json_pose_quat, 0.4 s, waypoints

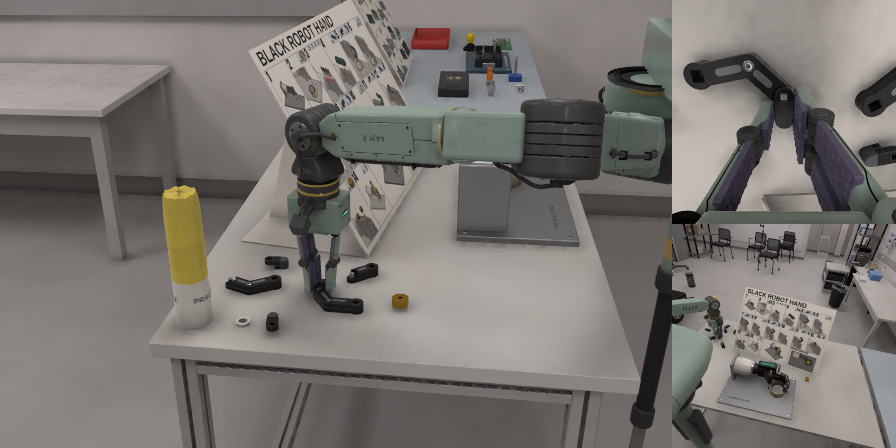R 713 140 27, 0 0 -100, 98 -22 0, 17. Base. Camera 512 1155 609, 15 -89 -43, -99 -16 -2
{"arm": {"position": [0.713, 0.140, 0.027], "rotation": [0.001, 0.781, 0.625, 0.000], "gripper": 0.017}, "base": [0.000, 0.000, 0.000]}

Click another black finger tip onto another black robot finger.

{"arm": {"position": [0.712, 0.140, 0.039], "rotation": [0.000, 0.785, 0.619, 0.002], "gripper": 0.000}}
